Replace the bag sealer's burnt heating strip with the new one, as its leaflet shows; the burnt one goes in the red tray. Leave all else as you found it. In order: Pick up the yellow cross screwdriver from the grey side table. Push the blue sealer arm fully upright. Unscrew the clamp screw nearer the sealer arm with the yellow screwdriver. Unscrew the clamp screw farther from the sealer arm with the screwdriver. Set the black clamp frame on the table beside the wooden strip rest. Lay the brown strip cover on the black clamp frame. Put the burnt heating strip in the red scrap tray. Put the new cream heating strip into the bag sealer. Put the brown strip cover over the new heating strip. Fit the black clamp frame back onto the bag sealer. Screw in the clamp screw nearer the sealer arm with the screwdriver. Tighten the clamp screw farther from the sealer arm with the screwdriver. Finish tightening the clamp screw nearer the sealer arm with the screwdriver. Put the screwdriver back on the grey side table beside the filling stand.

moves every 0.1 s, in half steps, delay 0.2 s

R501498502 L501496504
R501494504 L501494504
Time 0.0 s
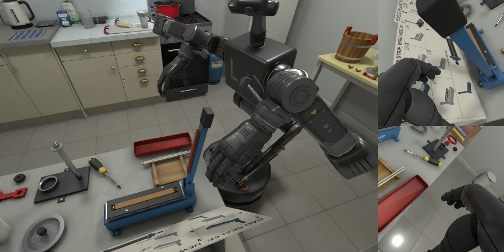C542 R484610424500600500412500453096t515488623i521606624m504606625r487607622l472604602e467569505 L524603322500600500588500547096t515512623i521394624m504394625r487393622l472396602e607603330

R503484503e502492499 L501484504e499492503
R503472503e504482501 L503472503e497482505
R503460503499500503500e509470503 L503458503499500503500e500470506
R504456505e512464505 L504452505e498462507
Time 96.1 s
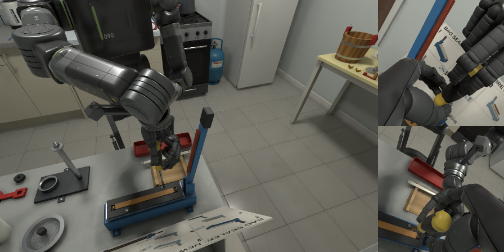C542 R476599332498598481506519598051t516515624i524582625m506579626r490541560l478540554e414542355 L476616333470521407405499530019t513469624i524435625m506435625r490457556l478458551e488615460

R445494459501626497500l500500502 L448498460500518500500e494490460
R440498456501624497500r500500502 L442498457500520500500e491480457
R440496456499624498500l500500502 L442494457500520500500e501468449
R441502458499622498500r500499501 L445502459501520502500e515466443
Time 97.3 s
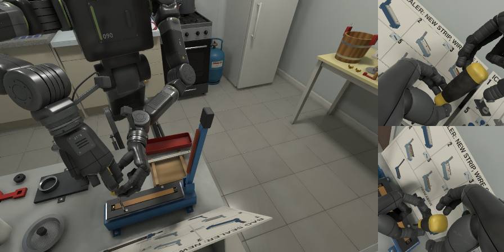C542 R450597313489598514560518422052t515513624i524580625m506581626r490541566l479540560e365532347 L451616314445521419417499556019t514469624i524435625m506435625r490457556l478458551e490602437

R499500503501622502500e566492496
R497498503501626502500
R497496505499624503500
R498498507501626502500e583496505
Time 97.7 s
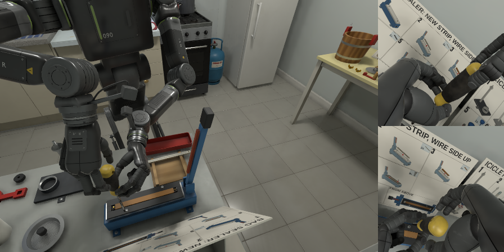C542 R450597313504598518484518403052t515513624i524580625m506581626r490541566l479540560e376531346 L451616314445521420418499557019t514469624i524435625m506435625r490457556l478458551e490602437

R498500507501624502500 Lt504483495i498510497m500509497
R500496506501626502500
R501498508503608501500
R501498508501584502500e547516510 L501496502
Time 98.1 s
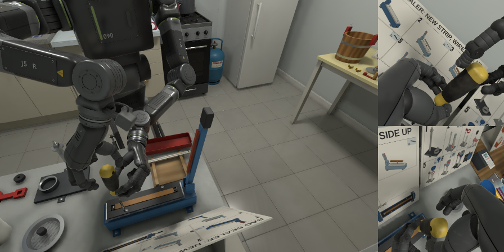C542 R450597313516598507411518458052t515513624i524580625m506581626r490541566l479540560e391532348 L451616314445521420418499557019t515469624i523435625m507435625r490457556l478458551e490602437

R500498506500550500500e529508506
R499496504500520500500
hold
R501498504500500500500
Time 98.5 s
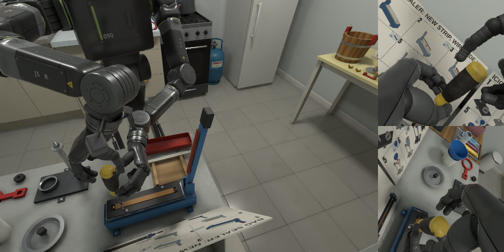C542 R450597313517598503402518487052t515513624i524580625m506581626r490541566l479540560e397534349 L451615314445521420418499557019t515469624i523435625m507435625r490457556l478458551e490602437

hold
hold
hold
L503496503
R503498503
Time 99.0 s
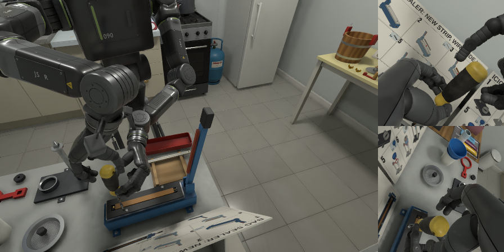C542 R450597313518598503403518487052t515513624i524580625m506581626r490541566l479540560e397535349 L451615314445521420418499557019t515469624i523435625m507435625r490457556l478458551e490602437

hold
L501496504
hold
R499496504
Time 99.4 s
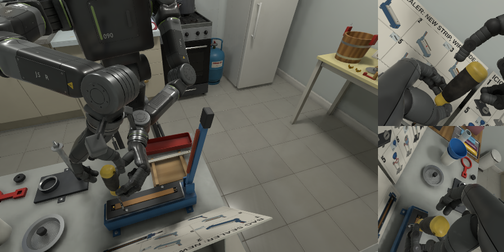C542 R451597313518598503403518487052t515513624i524580625m506581626r490541566l479540560e398535349 L451615314445521420418499557019t515469624i523435625m507435625r490457556l478458551e490602437

hold
R499500503 L499500504e505494494
R501504502 L499502504502500499500e510490493
R501506502 L499504504505500496500e513488489
R501504504 L499506504508500498500e512488490
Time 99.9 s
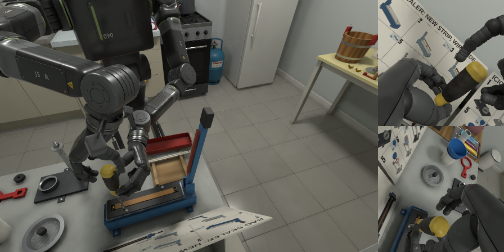C542 R450598313518598503403518486052t515513624i524580625m506581626r490541566l479540560e397535349 L451616314445521420418499557019t515469624i523435625m507435625r490457556l478458551e491601437

R499504504 L499508504506500498500e510488491
R499504504 L499508504e508488491
R499504503 L501508504501500497500e506490492
R499504503 L501506504e506492492
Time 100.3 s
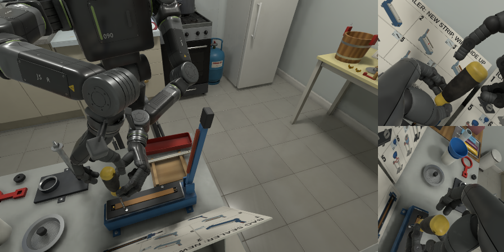C542 R450599313518598503403518486052t515513624i524580625m506581626r490541566l479540560e397536349 L451618315445525420418498556019t515469624i523435625m507435625r490457556l478458551e493599435

R499504504 L501504502e506492492
R499504504498502501500 Le504492492
hold
hold
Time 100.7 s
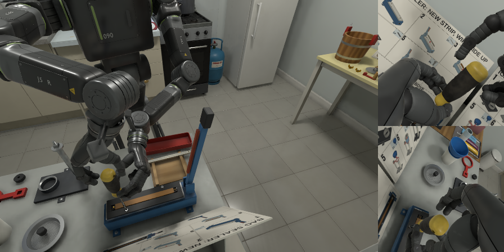C542 R450601313517598502402518487052t515513624i524580625m506581626r490541566l479540560e397536349 L451619315445526420417499556019t516469624i523435625m507435625r490457556l478458551e495597434

hold
R501506502t500501500i500499500m501498500
R501516502502500499500t500505500i500495500m501495500
R501522502m500494500
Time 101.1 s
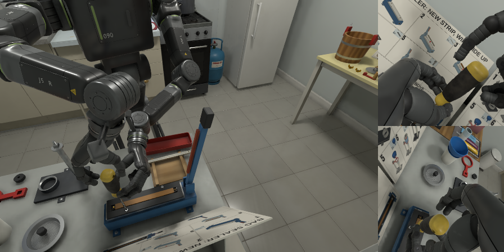C542 R450601313517598502402517487052t515514624i524580625m506580626r490541566l479540560e397537349 L451619315445526421417499556019t516469624i523435625m507435625r490457556l478458551e495597434

R501518502t500505500i500495500m500494500 Lt501483494m499509496
R501510504t500504500i500495500m500494500
R499502504500502500500t500504500m500494500 L501500504
Rt500504500i500496500m500494500
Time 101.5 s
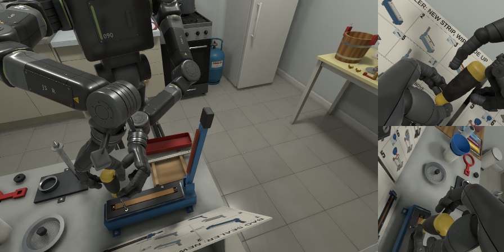C542 R450605313518598503402518488038t515520624i524573625m507572626r490541566l479540560e398539349 L451619315445526421417499556019t516469624i523435625m507435625r490457556l478458551e495597434

Rt500504500i500496500m500494500
R501498502500498500500t499504500i500496500m500494500
Rt499504500i500496500m500494500
Rt500501500i500496500m500499499
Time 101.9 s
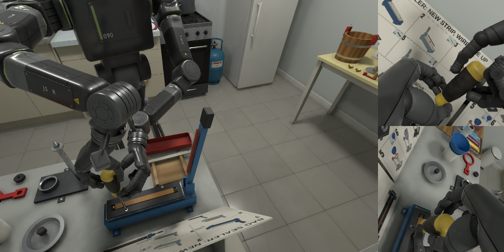C542 R450605313518598503402518488028t515524624i524569625m506565626r490541566l479540560e398539349 L451619315445526420417499556019t516469624i523435625m507435625r490457556l478458551e495597434

Rt500499500i500495500
Rt500505499i500499500m500496499
Rt501511498i500498499m500493498r500500498l500500498
Rt501513497i499497498r500500497 Lt500483495i499510497
Ri499496499l501500497 L501498502
Rm499493498r500500497
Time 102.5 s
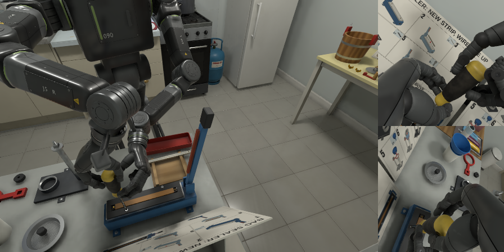C542 R450605313518598503402518488026t515524624i524567625m507564626r490541565l479540559e398539349 L451619315445526420417499556019t516469624i523435625m507435625r490457556l478458551e495597434

Rr500500497l501500498
Rt500510498l500500498 L501498504
Rr499500497l500500498 Lt500490497i499506498m499505498
L499500503t500498500i500501500m500501500e499496496
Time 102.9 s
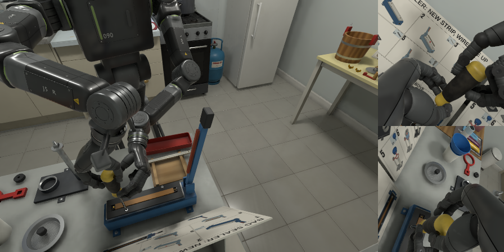C542 R450605313517598503402518487025t515525624i523567625m506564626r491540561l479540556e398539349 L451619315445526421417498556019t515469624i524435625m507435625r490457556l478458551e495597434

Rt500511498r500500497l500500498 L498502501498500501500t500501500i500499500m500499500e499492492
R501498504498500501500 L495502497t500502500i500499500m500499500e499492490
R502498506r500501498l500501498 L492502494497500503500t500502500i500498500m500498500e492492488
R504498507498500501500 L491500490493500504500e485492486
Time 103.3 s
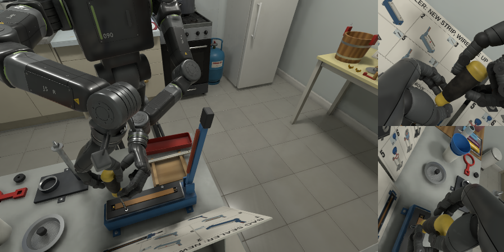C542 R450605313517598503402518487026t515525624i523567625m506564626r490540559l479540553e398539349 L451620315445526420417499556022t516471625i524434625m507434625r490457556l478458551e495596433

R504498507498500501500t500512497i500495498l500501499 L488500487490500503500i500499500e478492484
R504498507497500503500r500501499l500501499 L487500485490500503500t500501500i500501500r500501502l500501501e474494483
R502498508t500513497m500492497 L487500485493500504500t500501500i500501500r500501504l500502504e474492483
R502498506498500501500t500511498i499496500m500493498r500501499 L493500490495500504500l501503504e481490485
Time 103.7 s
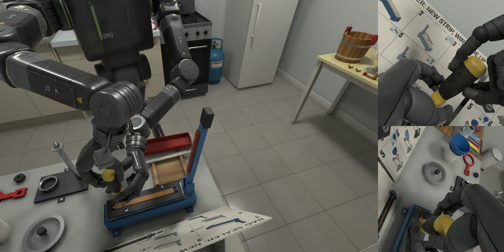C542 R451605314516599501402516487025t515525624i524566625m506564626r490541557l478541552e399539349 L448620311445520419417500556025t516472625i524432625m507432625r490457556l478458551e491595430

R501500504498500501500r499501499 L496500495r500501506l501501505e488492489
L498498501498500501500e496494493
Rt500512497r500501499 Lr500499503l500500503e497498497
Rt501514496i499496498m500493497 Lr500500502
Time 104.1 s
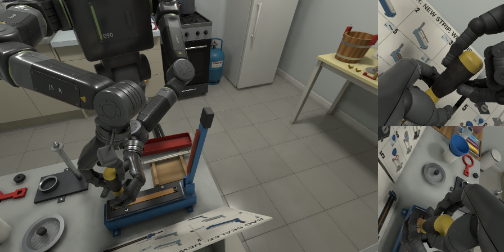C542 R451605314515599500402515487025t515524625i524566625m506563626r490542556l478542551e399539349 L447621309444517419418500557025t515473625i524433625m507432625r490459562l479461556e489593428

Rt501515496i499495498m500492497r500501500 Lr500500502l500500502
R501500504500496500500t501516496i499494498 Lt500498500i500502500m500502500r500501502l501500502
R501500502500460500500 Lt500495500i500505500m500505500
R502502499500414500500 Li500506500m500505500r500501501
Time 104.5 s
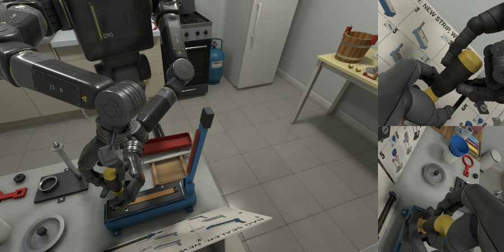C542 R451605314515599500402515487025t515525624i523566625m506564626r490543556l478542551e399539349 L447621309444517419418500557025t515473625i524433625m507432625r490459565l478461559e489593428

R502502499503384501500e438480488 L501496502t499495500i500506500m500505500
R503502501503376503500 Li500502500
R503500501503374503500e426480492 Lt500495499i499503499m500503499r500500499l500500499
R503500503503374501500 Lt500499500i500502500m500502500r499500500l500501500
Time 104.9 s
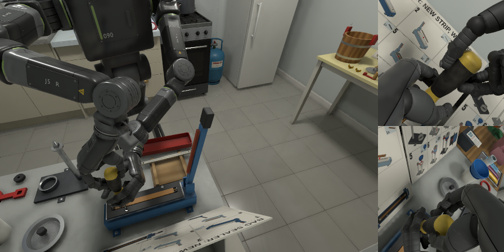C542 R451606314510599511433515427025t515525624i523566625m506564626r490543556l478542551e389535347 L447621309444517419418500557013t515467625i524440626m507439625r490460566l479461560e489593428

R503500503503372501500e424488497 Lt500498499m500502499r499500500
R504502505503372501500 Lt501493498i500504499m500503499r500500499l500500499
R504502505503378501500 Lt500500501i500500499m500501500r501500500l500499500
R502502506503386501500e449502504 Lt500502501i500499500
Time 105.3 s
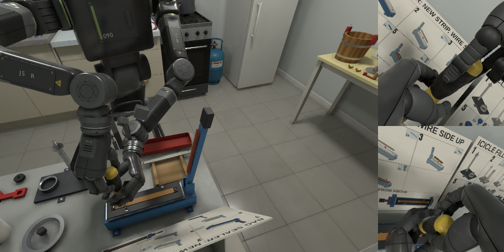C542 R451606314498599515501515401025t515525624i523566625m506564626r490543556l478542551e375533346 L447620309444517419418500557008t515464624i524442626m507441625r490460566l479461560e489593428

R502502506503392501500e461498504 Lr500500501l500500501
R501502504503398501500
R501502504503404501500
R501502504503408501500
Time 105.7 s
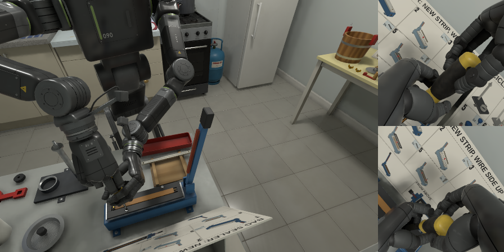C542 R451606314486598510570517431025t515525624i523566625m506564626r490543556l478542551e367533346 L447620309444517419417500556009t515465625i524442625m507442625r490460566l478461560e488592428

R500502506503408501500e506530498
R498502507503406501500t499515496e520524496
R498502507503400503500
R500502506503392503500
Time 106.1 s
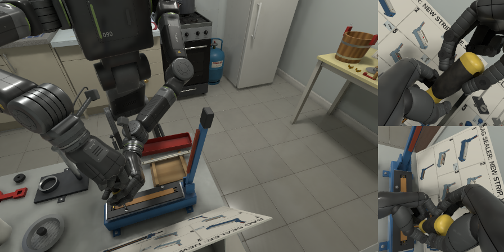C542 R451606314481598500597518486025t515525624i523566625m506563626r490543556l478542551e368538346 L447621309444517419418500557009t515465624i524442625m507442625r490460566l478461560e489593428

R500502506503384503500e571528499
R498502507503378503500
R496502508504374505500
R495502506504372505500e610506516
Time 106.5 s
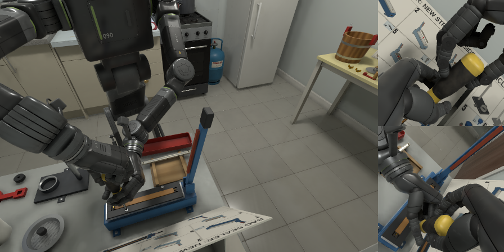C542 R451606314486598486574520564025t514524624i523566625m506563626r490543556l478542551e380543346 L447620309444517419417500556009t515465624i524442625m507442625r490460566l478461560e489593428

R497502505504372505500
R497500503502376506500
R497500505502414506500
R497500503501458504500
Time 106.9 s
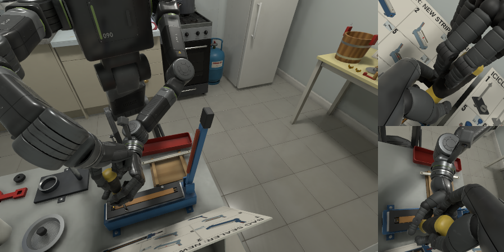C542 R451606314498598481508519598025t514524624i523566625m506563626r490543556l478542551e400544350 L447620309444517419418500557009t515465624i524442625m507442625r490460566l478461560e489593428

hold
hold
Rt502516496i500495499
R499500504498502501500t501510498i500497499m500495498
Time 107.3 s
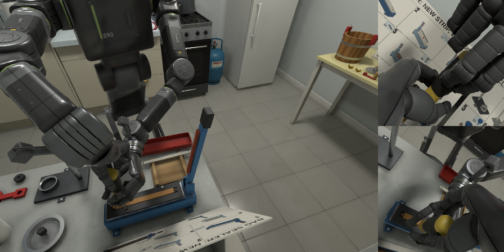C542 R451606314502598482480518596025t514524624i523566625m506563626r490543556l478542551e404544351 L447620309444517419418500557009t515465624i524442625m507442625r490460566l478461560e489593428

R499500504498504501500t500502500i500499500m500499500
R499500503498508501500t500499500i499501500m500501500
R501500504500518500500t500498500i499502500m500502500
R501498504498540501500t500498500i500503500m500503500
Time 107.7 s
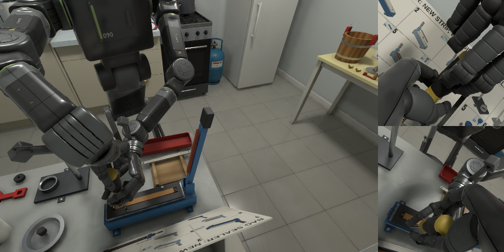C542 R451606314502598481482519596027t514523625i524566625m506564626r490543556l478542551e403544350 L447620309444517419418500557009t515465624i524442625m507442625r490460566l478461560e489593428

R504494505497576499500t500498500i500503500m500503500e453496483
R504488505496606499500t500494500i500507500m500510500r500498502l500499501
R504482507495622497500t501489500i500513501m500515500r500497504l501497503
R509476508495622497500t501490500i500513501m500515500r500498507l501498505e402480489
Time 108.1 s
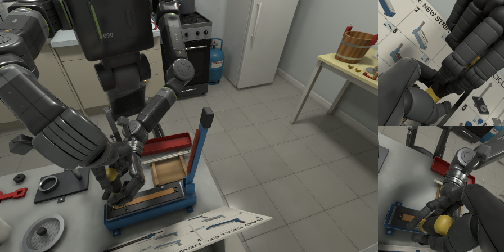C542 R451606314493598480527521594035t514520624i523571625m506569626r490543556l478541551e394543348 L447621309444517419417500556009t515465624i524442625m507442625r490460566l478461560e489594428

R509476508492620496500l500499503e410474493
R509480508492616496500r500500504l500500502e423470495
R508482506492610496500r500500502l500500502e437464501
R506486505494604495500r500500502e457456503
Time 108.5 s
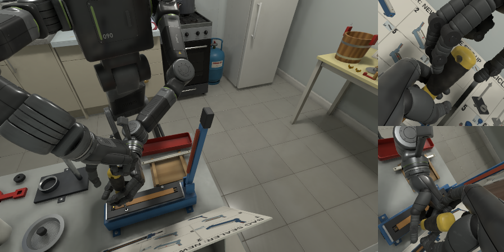C542 R452602315481597486583523551058t515511624i523583626m506583626r490540563l478539556e376539346 L447620309444517419418500557009t515465624i524442625m507442625r490460566l478461560e489593428

R503490501494600494500r500500502e468452506
R501496502496596493500l501500502
R501496502496596493500r500500501
R501494502496594495500e506462505
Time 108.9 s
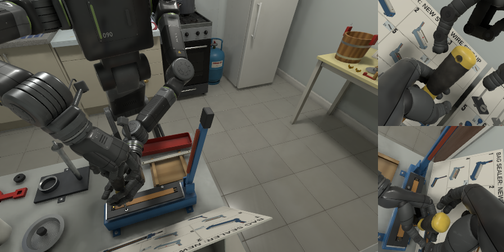C542 R452601316478598497596521483059t515510624i523583626m506584626r490540565l478539558e369530347 L447621309444517419418500557009t515465624i524442625m507442625r490460566l478461560e489594428

R501498502494594495500l500500501e522462504
R500498500494598495500
R498498501494604495500e543476503
R499496503494612494500
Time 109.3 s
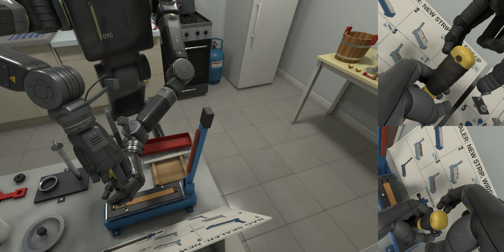C542 R452600316483598507567517428059t515510624i523583626m506584626r490540566l479539559e372523348 L447620309444517419418500557009t515465624i524442625m507442625r490460566l478461560e489593428

R499496503494618494500
R499498503494622494500e575500504
R499498503494624494500
R497498505494622495500
